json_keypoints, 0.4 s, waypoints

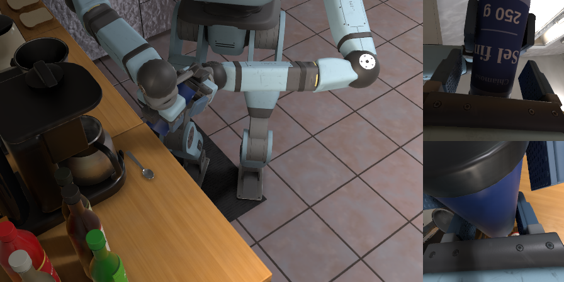R 716 -39 283, -33 -6 -94, 43 88 -21, 55. L 679 -14 312, 88 -30 37, 40 88 -24, 84. Camera 1431 190 1055, -65 -11 -76, -17 99 0
{"right": {"points": [755.3, -31.3, 396.2, 699.4, -71.6, 291.0, 731.7, -5.5, 275.5]}, "left": {"points": [573.0, 22.6, 268.3, 699.4, 32.0, 299.9, 657.6, -59.5, 324.6]}}

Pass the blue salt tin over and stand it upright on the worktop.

{"right": {"points": [755.4, -31.6, 397.0, 701.5, -67.4, 290.8, 729.5, -9.9, 277.3]}, "left": {"points": [572.4, 22.7, 268.2, 691.1, 15.1, 304.4, 664.8, -42.5, 319.9]}}
